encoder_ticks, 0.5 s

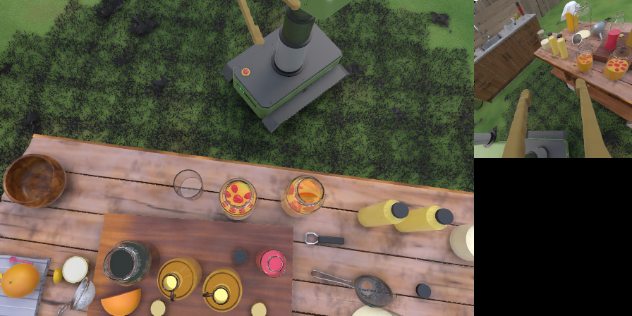R joints -13 -1 116 51 91 100, 498 306 353, -20 76 -62, 98 12 -16, 96. Torso joints 316. Camera 853 628 959, -16 -20 -97, -80 60 0
1902,2042,3369,2632,3083,3189,96,316

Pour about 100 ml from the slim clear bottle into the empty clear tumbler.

1853,2084,3371,2587,3027,3257,88,316
